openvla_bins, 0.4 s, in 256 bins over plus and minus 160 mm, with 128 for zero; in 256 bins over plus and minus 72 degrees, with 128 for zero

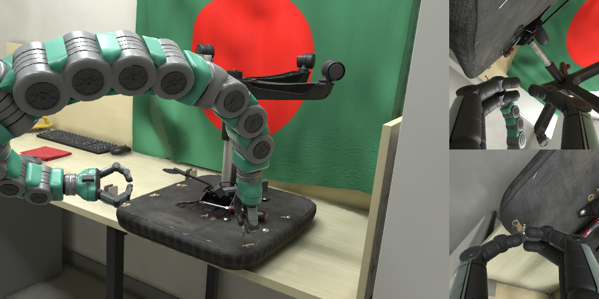R 54 192 1200, -2 87 49, -26 -47 84, 2, tips 0 -11 129, 12 9 130, -12 6 130. L -253 95 1336, 97 1 23, -11 -86 50, 11, tips 0 15 130, 12 -13 131, -12 -14 131. Camera 591, 7 -97 -25

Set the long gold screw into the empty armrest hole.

132 134 125 115 102 123 0 128 128 128 128 128 128 128 128 128 128 128 128 128 128 128 22 128 128 128 128 128 128 128 128 128
